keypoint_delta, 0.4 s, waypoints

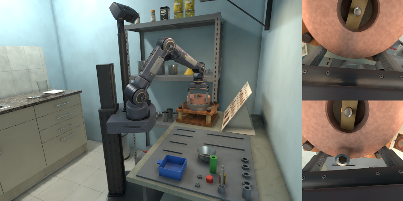R 319 331 1227, -1 100 -4, 95 0 -30, 110. L 364 330 1367, 1 100 2, -95 1 30, 110. Base. Camera 503, -1 25 97, 100 5 0

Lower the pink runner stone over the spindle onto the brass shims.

R497496494503501508503499507 L501498502498501493498500493 B500500500
